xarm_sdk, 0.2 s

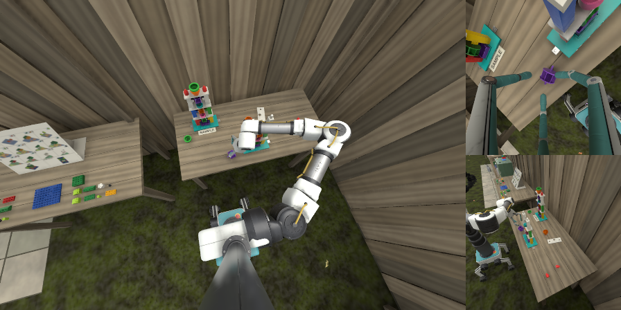R 503 -122 149, 32 12 -94, -93 -15 -34, 59, tips 0 -36 199, 31 18 199, -31 18 199. Base. Camera 113 -21 1081, 35 -8 -93, -23 -97 0
arm.set_servo_cartesian([502.9, -122.1, 148.8, -160.1, 3.4, -79.3])
arm.set_gripper_position(285)
arm.move_thumb(0.0, -35.8, 199.3)
arm.move_index(30.8, 17.8, 199.2)
arm.move_middle(-31.1, 17.9, 199.3)
base.move(0.0, 0.0, 0.0)

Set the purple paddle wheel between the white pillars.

arm.set_servo_cartesian([510.1, -103.7, 100.8, -157.6, 0.5, -70.8])
arm.set_gripper_position(284)
arm.move_thumb(0.0, -35.9, 199.3)
arm.move_index(30.4, 17.5, 199.2)
arm.move_middle(-31.3, 17.9, 199.2)
